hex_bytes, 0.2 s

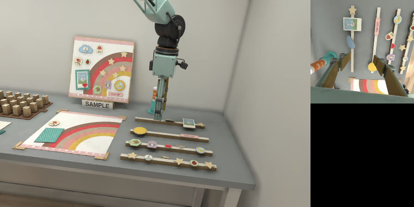R 51 373 811, -2 100 -1, -17 -1 -98, 95. Camera 464, 3 39 92, 100 -8 0

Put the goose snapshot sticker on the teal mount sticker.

A157028027FF7F87B6752
